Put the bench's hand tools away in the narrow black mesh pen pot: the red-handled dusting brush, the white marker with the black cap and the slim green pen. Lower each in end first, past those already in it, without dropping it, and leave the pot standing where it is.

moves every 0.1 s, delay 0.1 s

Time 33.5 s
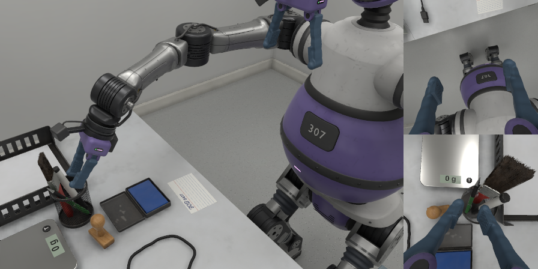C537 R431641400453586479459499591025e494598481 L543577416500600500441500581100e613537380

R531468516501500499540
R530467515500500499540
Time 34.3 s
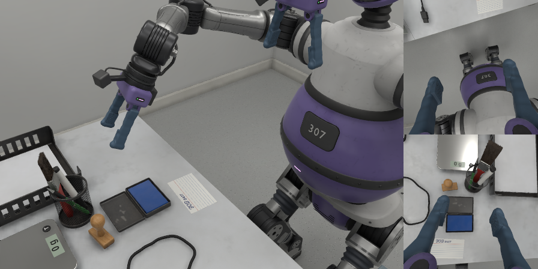C537 R452619410453586479459500591070e488584500 L543577416500600500441500581100e613537380

hold
hold
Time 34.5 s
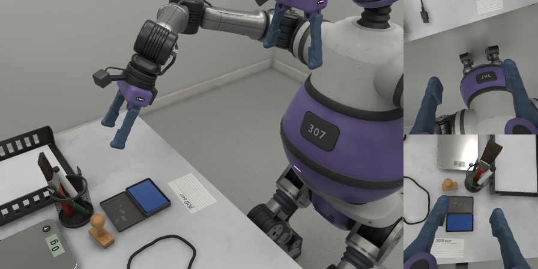C537 R452619410453586479459500591070e488584500 L543577416500600500441500581100e613537380

hold
hold
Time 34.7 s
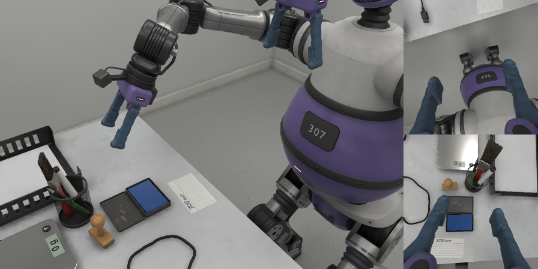C537 R452619410453586479459500591070e489584500 L543577416500600500441500581100e613537381

hold
hold
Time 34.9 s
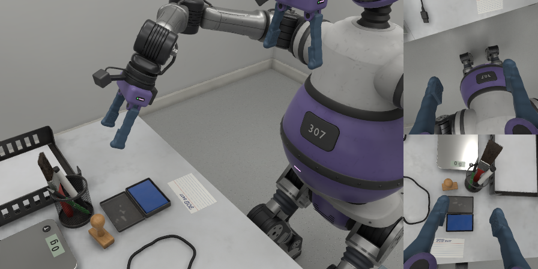C537 R452619410453586479459500591070e489584500 L543577416500600500441500581100e613537381

hold
hold
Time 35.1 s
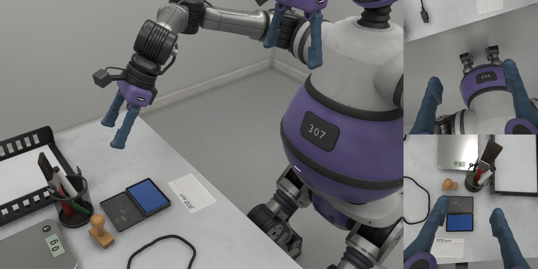C537 R452619410453586479459500591070e489584500 L543577416500600500441500581100e613537381

done
